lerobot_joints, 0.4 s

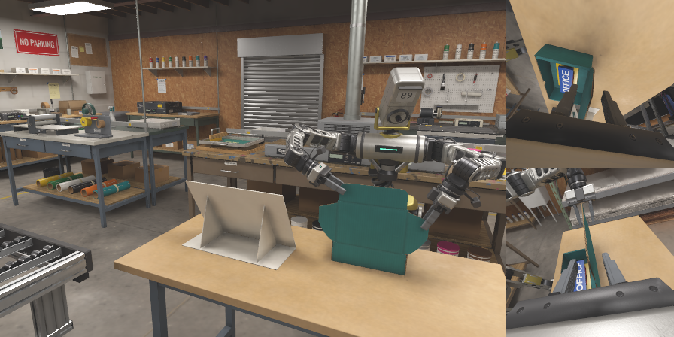R joints 107 31 -123 55 0 70 89, 583 -109 282, 0 89 -47, 100 0 0, 45. L joints 89 31 -80 57 -72 86 -64, 582 160 200, 0 -44 -90, 100 0 0, 45. Torso joints 399. Base. Camera 1789 98 638, -88 -41 -23, -42 91 0
{"right_j1.pos": 107.4, "right_j2.pos": 31.0, "right_j3.pos": -122.9, "right_j4.pos": 55.1, "right_j5.pos": 0.0, "right_j6.pos": 69.8, "right_j7.pos": 89.0, "right_grip.pos": 41, "left_j1.pos": 89.0, "left_j2.pos": 30.7, "left_j3.pos": -80.0, "left_j4.pos": 56.8, "left_j5.pos": -72.5, "left_j6.pos": 85.9, "left_j7.pos": -63.7, "left_grip.pos": 41, "t1.pos": 399.1, "forward.pos": 0.0, "left.pos": 0.0, "turn_left.pos": 0.0}

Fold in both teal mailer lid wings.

{"right_j1.pos": 107.5, "right_j2.pos": 30.9, "right_j3.pos": -123.0, "right_j4.pos": 55.0, "right_j5.pos": -0.1, "right_j6.pos": 70.0, "right_j7.pos": 89.3, "right_grip.pos": 0, "left_j1.pos": 89.0, "left_j2.pos": 30.7, "left_j3.pos": -80.0, "left_j4.pos": 56.8, "left_j5.pos": -72.5, "left_j6.pos": 85.9, "left_j7.pos": -63.7, "left_grip.pos": 0, "t1.pos": 399.1, "forward.pos": 0.0, "left.pos": 0.0, "turn_left.pos": 0.0}
